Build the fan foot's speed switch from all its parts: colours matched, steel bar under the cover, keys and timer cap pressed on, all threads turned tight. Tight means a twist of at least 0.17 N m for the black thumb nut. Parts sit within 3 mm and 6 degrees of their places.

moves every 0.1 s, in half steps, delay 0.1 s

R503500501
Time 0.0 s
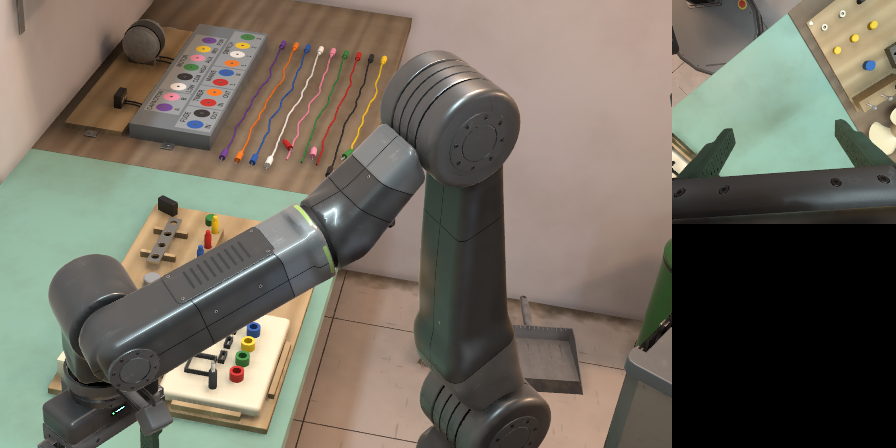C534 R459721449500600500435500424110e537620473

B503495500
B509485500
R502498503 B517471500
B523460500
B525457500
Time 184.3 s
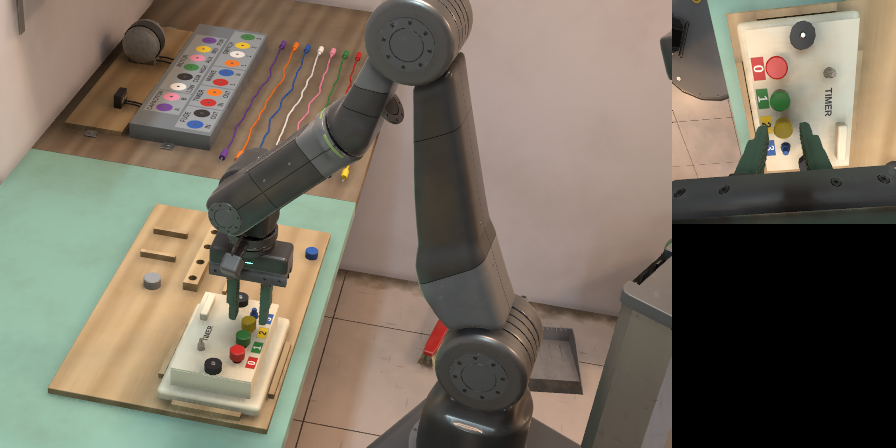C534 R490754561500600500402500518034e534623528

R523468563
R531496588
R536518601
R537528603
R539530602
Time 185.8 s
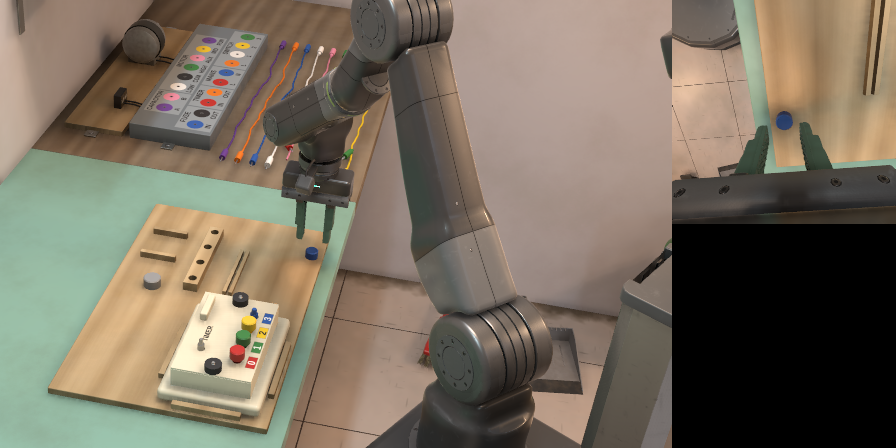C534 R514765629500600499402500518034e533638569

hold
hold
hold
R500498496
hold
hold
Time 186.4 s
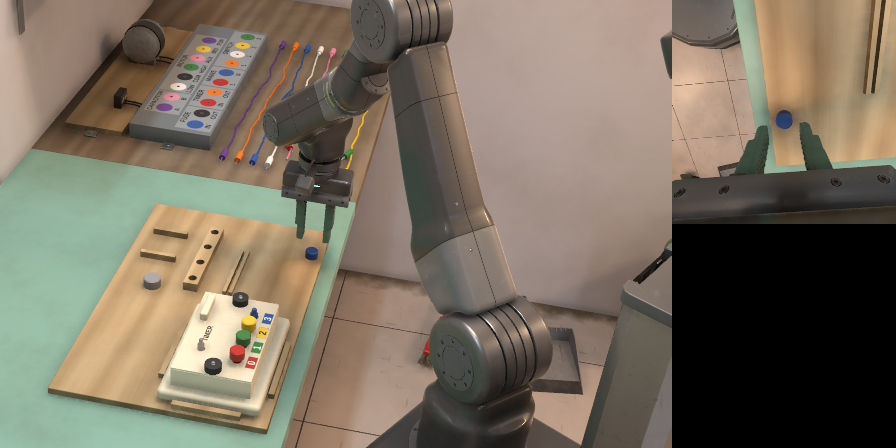C534 R514765628500600500402500518034e533638569

hold
R501518497
R501536497
R499540498
R500532500
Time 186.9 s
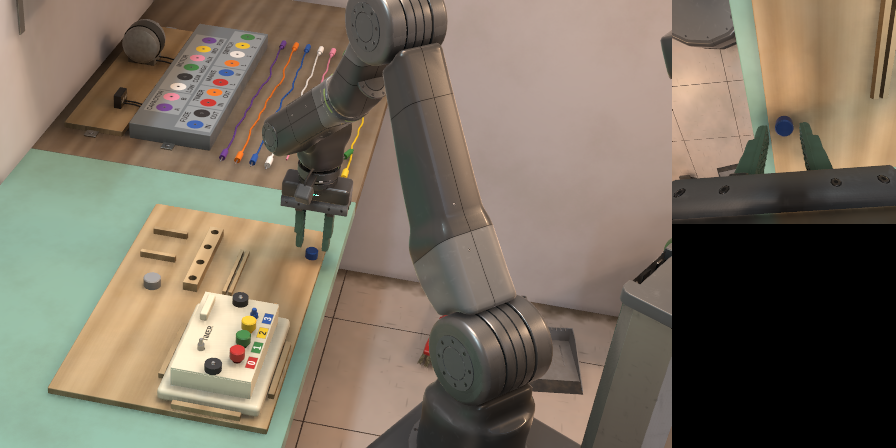C534 R513770628500600500402500518034e532640571

R503518496
hold
R501498497
hold
R500500500500500500467
hold
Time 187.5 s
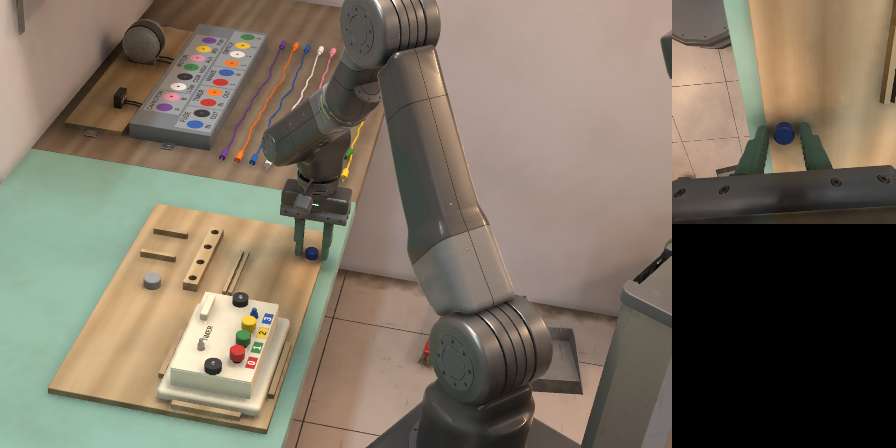C534 R513773628500600500402500518034e530642574

R501498497
hold
hold
hold
R501494497
R501476497
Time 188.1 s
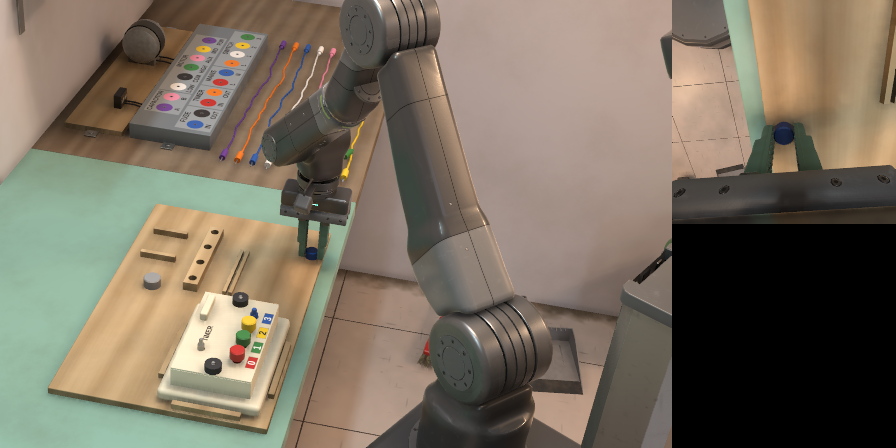C534 R513773628500600500402500518021e530642574

R497454490
R486440462
R474438430
R467450408
R464466399
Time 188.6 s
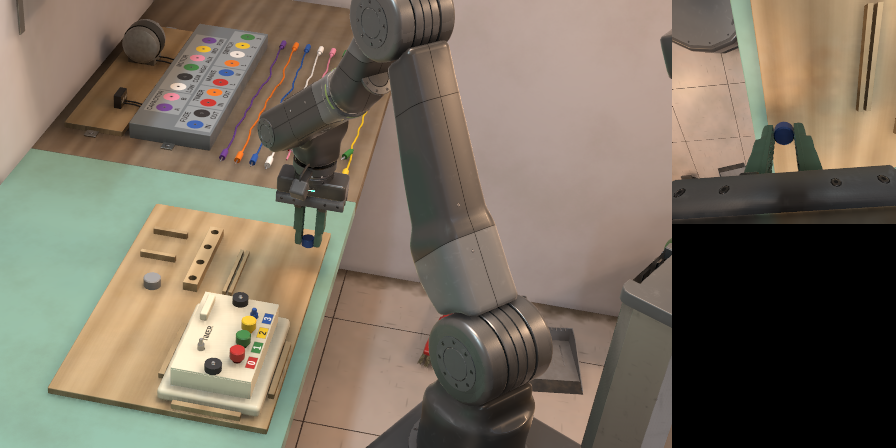C534 R510762621500600500402500518021e533634563

R462476395
R462478395
R462480395
R462480395
R462482395
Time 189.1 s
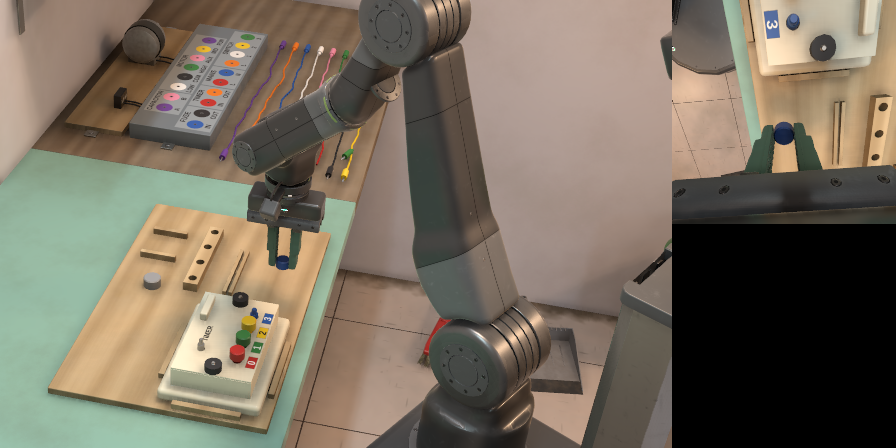C534 R499754589500600500402500518021e535624539

R463486401
R471500424
R482512451
R492510477
hold
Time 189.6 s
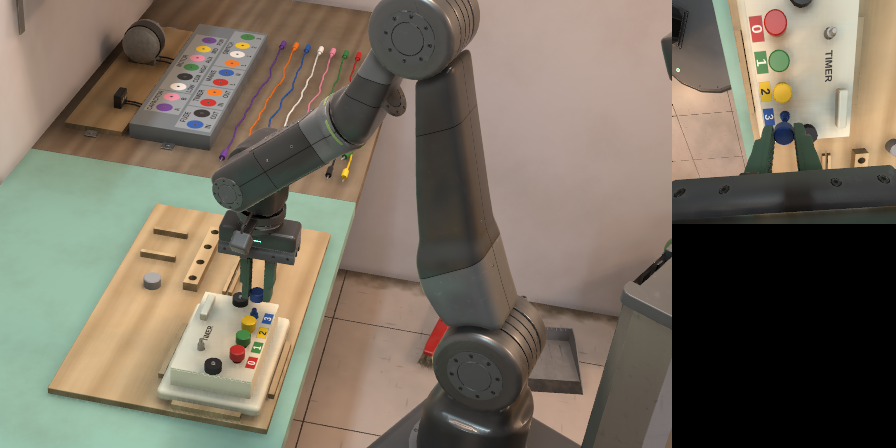C534 R492753570500600500402500518021e536623531

hold
hold
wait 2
R501500502
hold
hold
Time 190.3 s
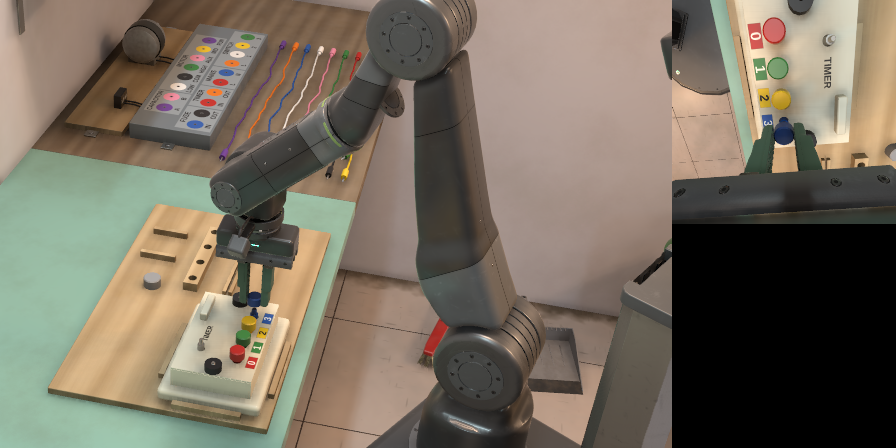C534 R492754569500600500402500518021e535623531

hold
R502506499
R502512499
R502516499
R502516499
R502514499
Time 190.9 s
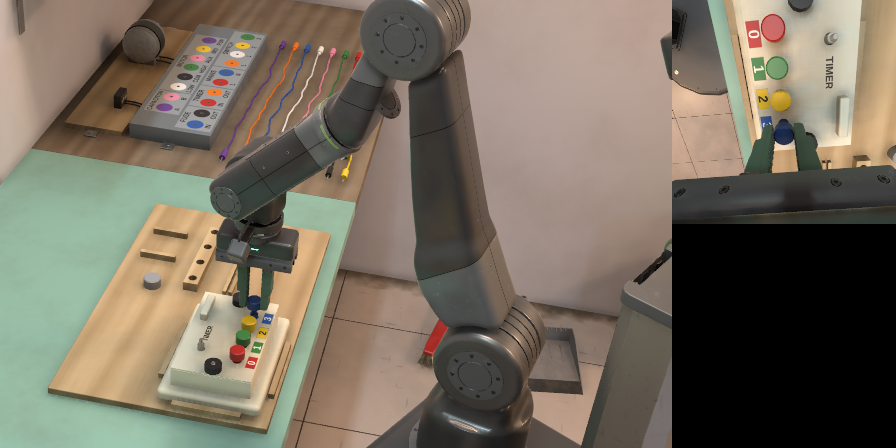C534 R492756569500600500402500518021e532624532

R502510499
hold
hold
hold
R502504499
R502510499
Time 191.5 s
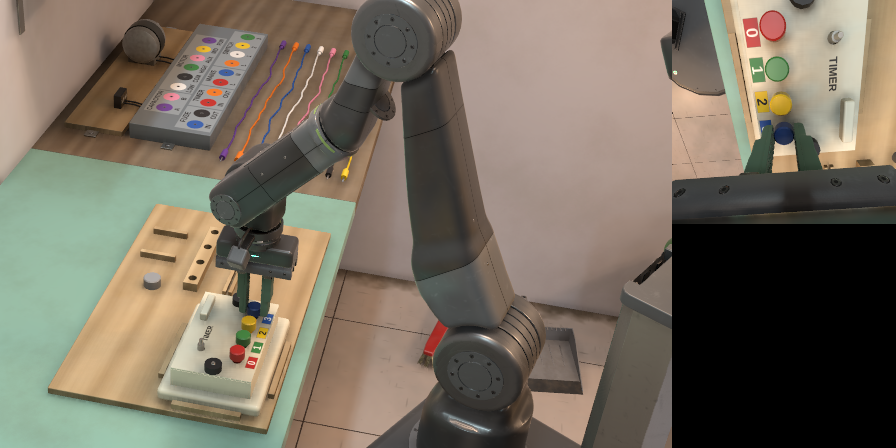C534 R492758569500600500402500518021e531624533

R502510499
R502510499
hold
hold
R502506499
R502502499
hold
R502502499
hold
hold
R502502499500500500518
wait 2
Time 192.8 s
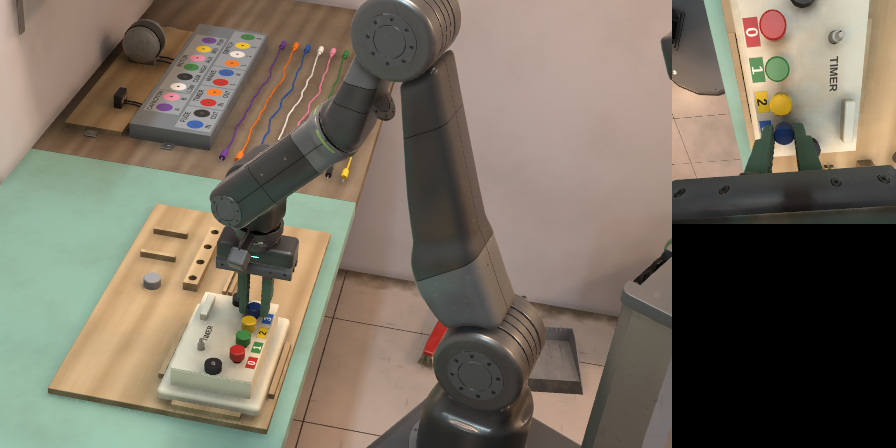C534 R492759569500600500402500518021e531625533

hold
hold
hold
R500486500
R500464500
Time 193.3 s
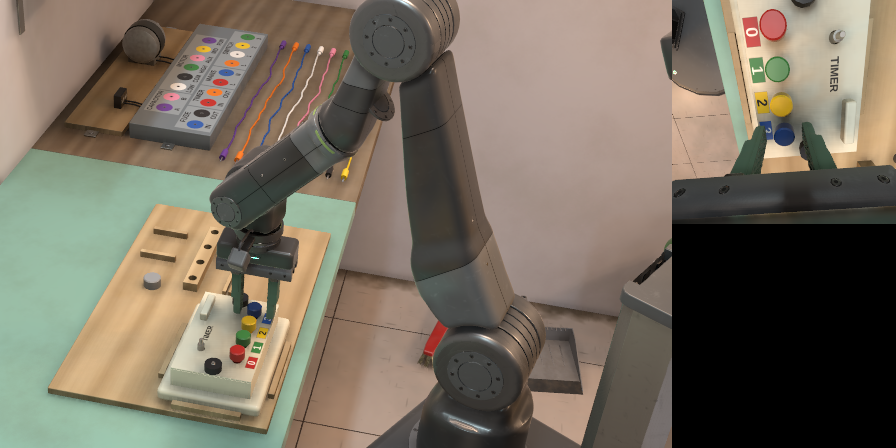C534 R492759569500600500402500518039e531625533

R497452504
R488452511
R464470529
R438494548
R422514562
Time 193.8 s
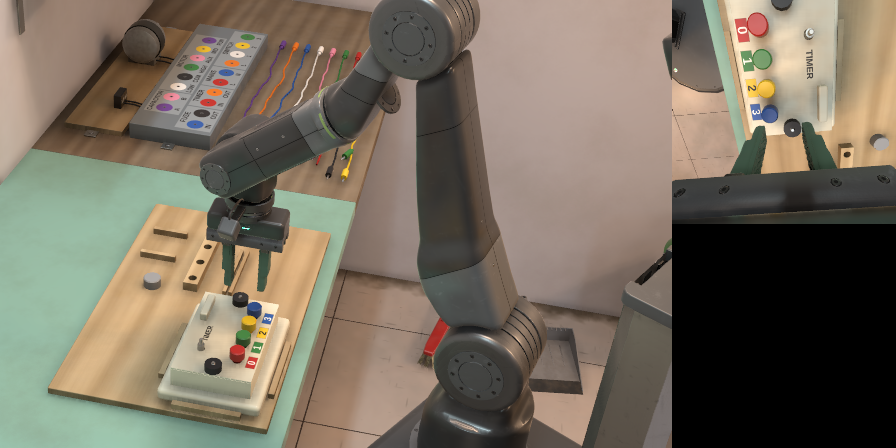C534 R484749575500600500402500518039e532624533

R418524566
R418528566
R418530566
R419530564
R420532563
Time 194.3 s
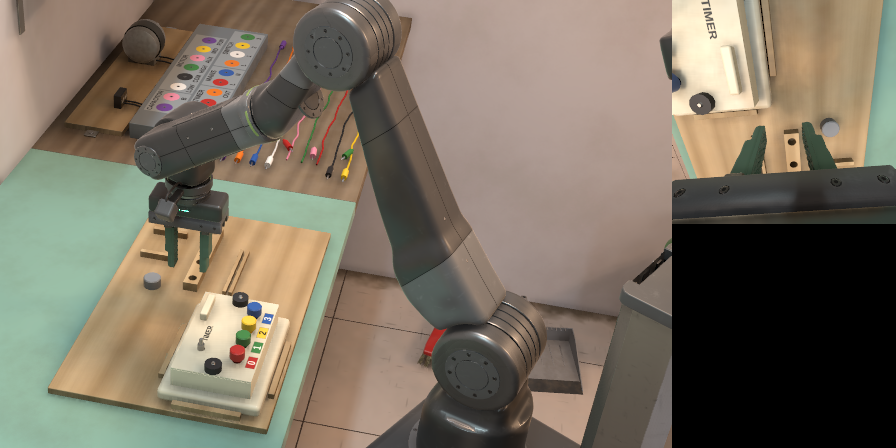C534 R463756592500600499402500518039e516634544

R433534553
R456534536
R478524519
R494510506
hold
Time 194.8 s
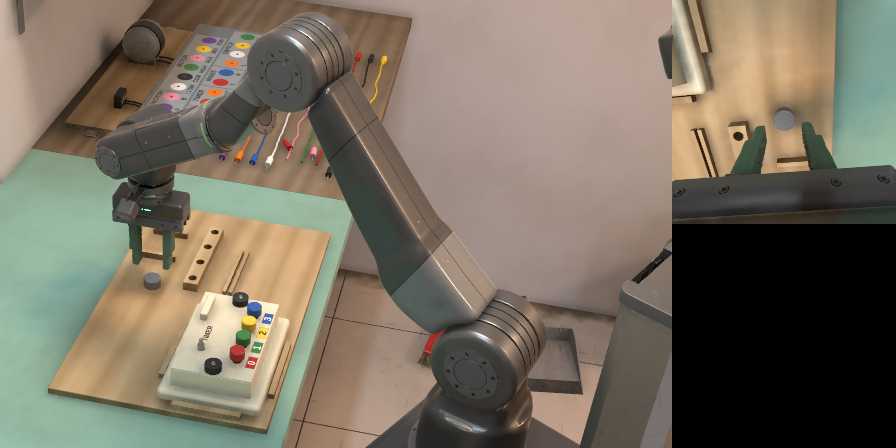C534 R450764602500600500402500518039e503648553

hold
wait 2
R502518499
R501536497
R501542497
R502534499
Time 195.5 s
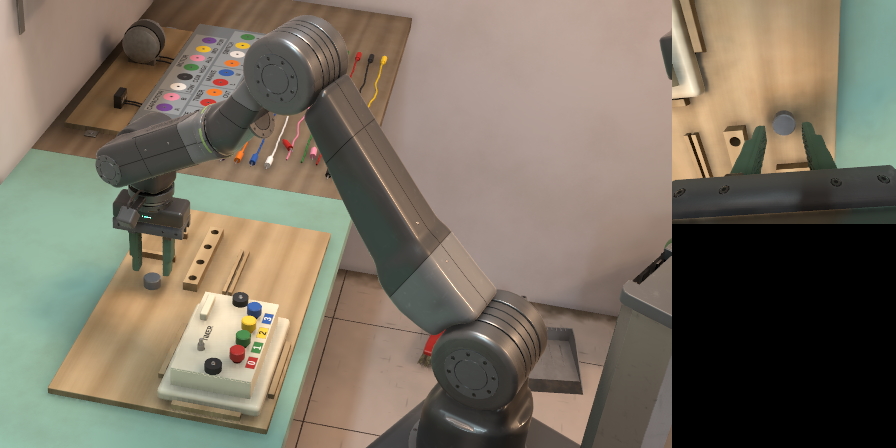C534 R449768602500600500402500518039e501650554

R502520499
hold
hold
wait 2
R502500499500500500461
hold
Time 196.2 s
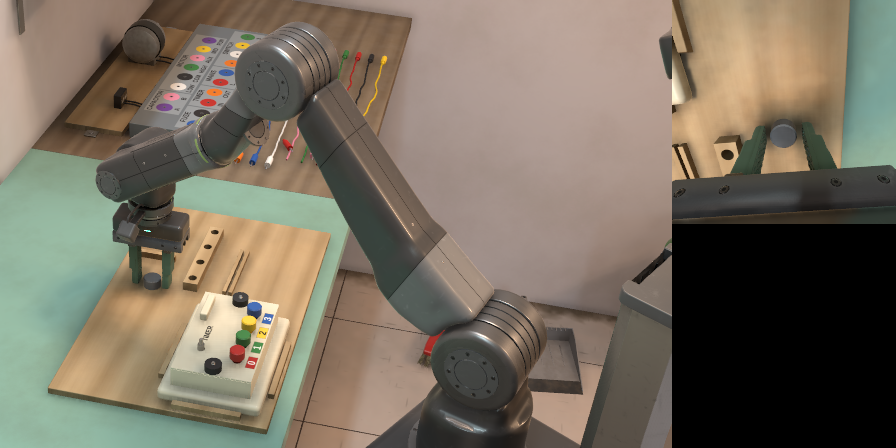C534 R449773602500600500402500518039e499652555

R502498499
hold
R502494499
R502476499
R504452495
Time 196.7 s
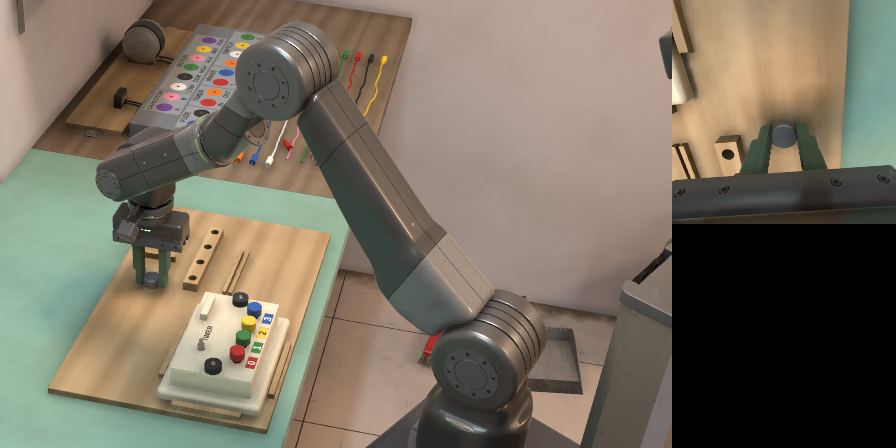C534 R449771602500600500402500518027e500651554

R515430473
R525420447
R536432425
R542454410
R544468402
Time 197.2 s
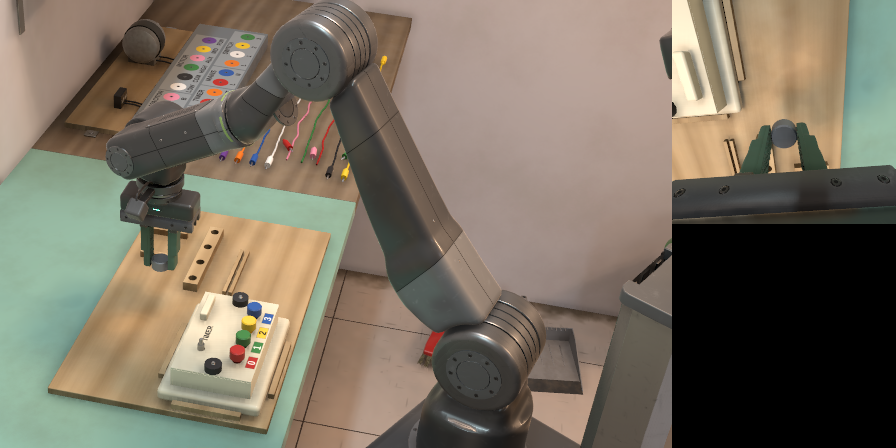C534 R457754586500600500402500518027e512636542

R547474400
R549476399
R547478400
R546486401
R544498407
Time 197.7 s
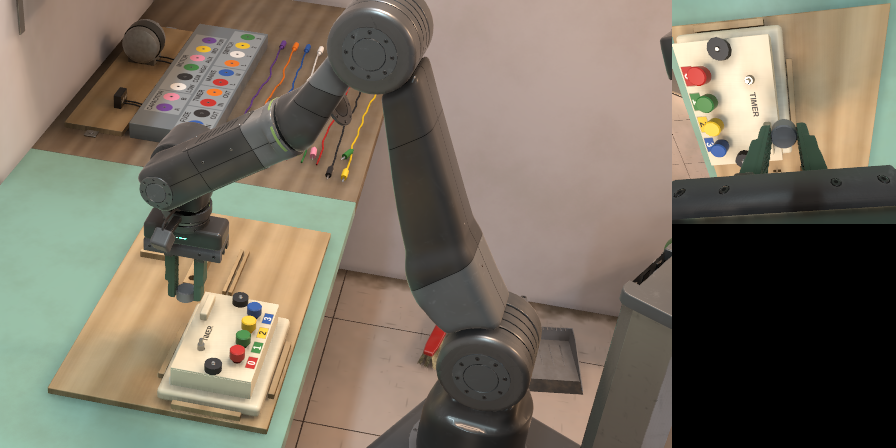C534 R468749562500600500402500518027e524627529

R532514434
R519528464
R507522487
R503506496500500500500
hold
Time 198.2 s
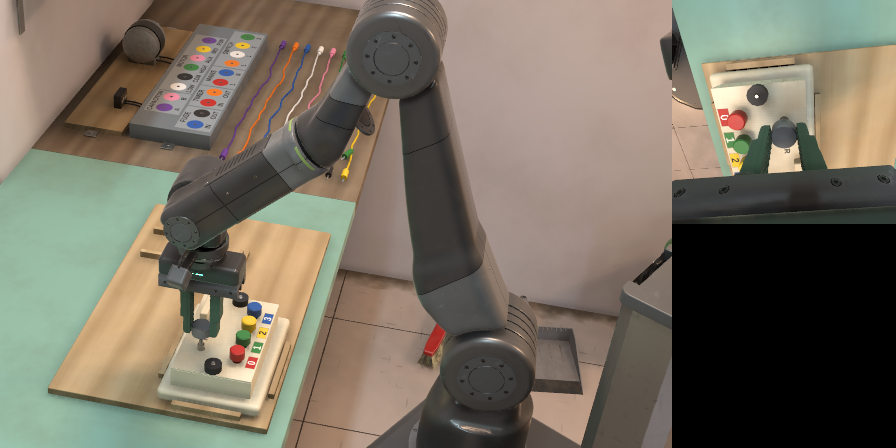C534 R474753549500600500402500518027e528624523

hold
R501506502
R501512502
R500516500
R502516499
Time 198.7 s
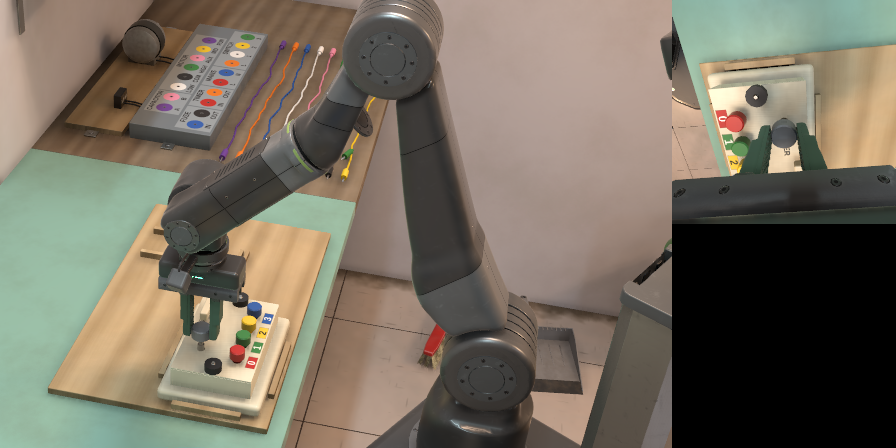C534 R474755549500600500402500518027e527625523

R502514499
R503510501
R503506501
hold
hold
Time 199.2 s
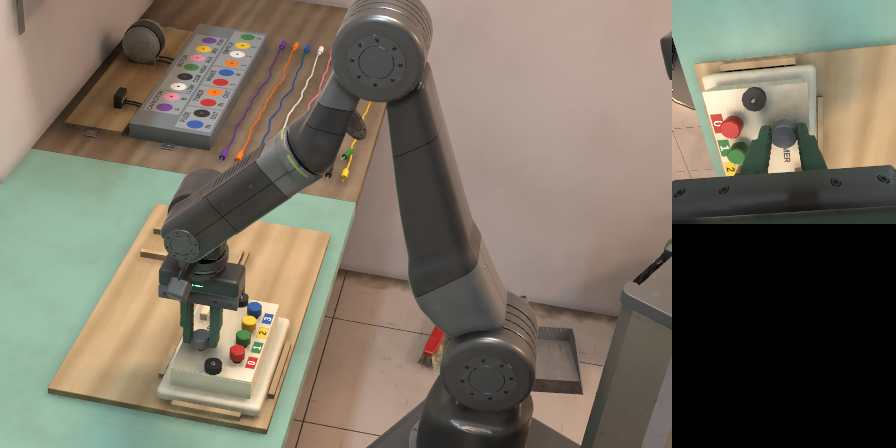C534 R474758549500600500402500518027e525626523

R502506499
R502514499
R502516499
R502518499
R502518499
R502516499
R502510499
R502502499
hold
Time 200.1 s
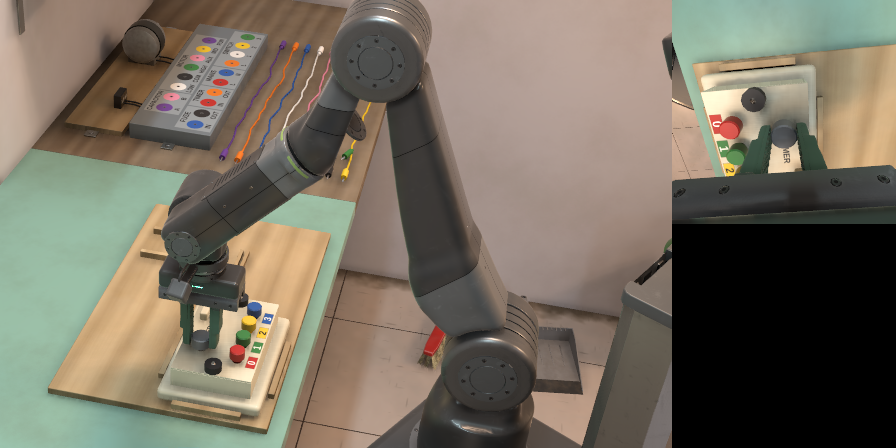C534 R474758549500600500402500518027e524626523

hold
R502500499500500500518
hold
hold
hold
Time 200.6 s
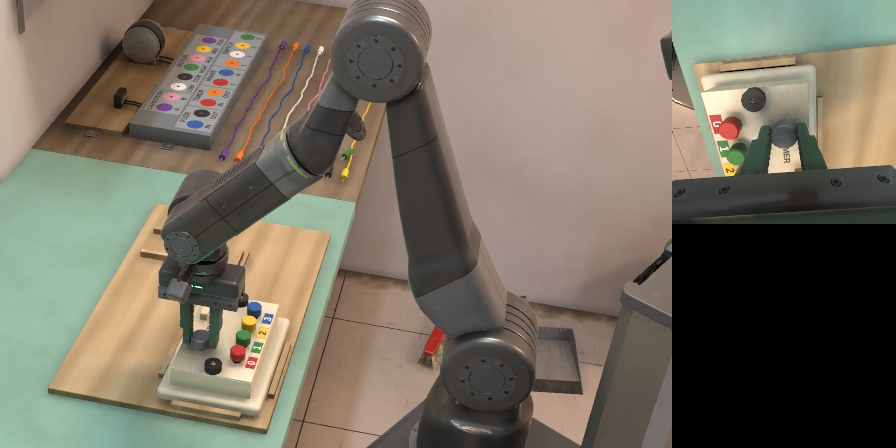C534 R474758549500600500402500518027e524626523

hold
hold
R503496501
R503480501
R502458499
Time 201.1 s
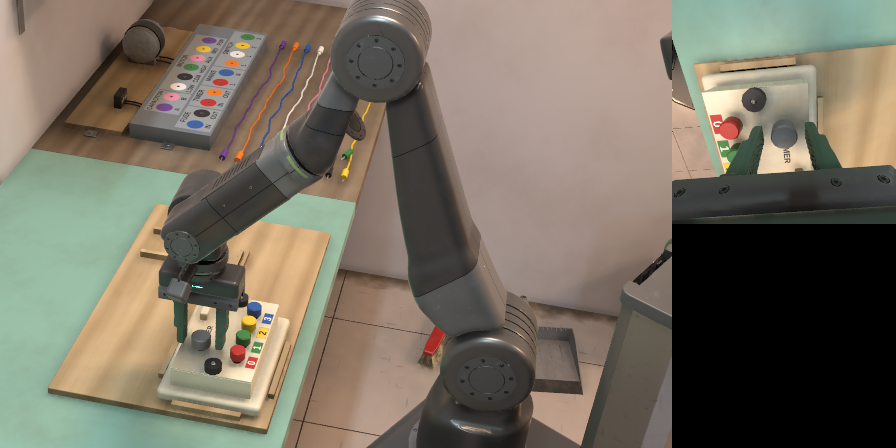C534 R474758549500600500402500518045e524626523

R506436499
R511420496
R523412492
R531412490
R527430492
